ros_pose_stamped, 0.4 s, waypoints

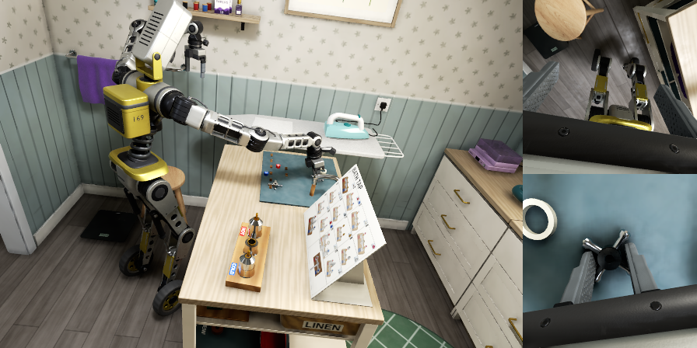R 560 -567 25, 24 -17 -96, -56 -83 0, 35. L 378 143 358, 0 0 -100, 0 -100 0, 110. Base. Camera -662 -1216 852, 66 53 -53, 68 -73 11
right_pose: {position: {x: 0.5602, y: -0.5673, z: 0.0246}, orientation: {x: 0.945, y: -0.292, z: 0.142, w: 0.045}}
right_gripper: {position: 0.0350}
left_pose: {position: {x: 0.3777, y: 0.1429, z: 0.3578}, orientation: {x: 1.000, y: 0.000, z: 0.000, w: 0.000}}
left_gripper: {position: 0.1100}
base: {forward: 0.0000, left: 0.0000, turn_left: 0.000}

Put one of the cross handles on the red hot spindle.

right_pose: {position: {x: 0.5501, y: -0.5663, z: 0.0486}, orientation: {x: 0.950, y: -0.275, z: 0.143, w: 0.042}}
right_gripper: {position: 0.0255}
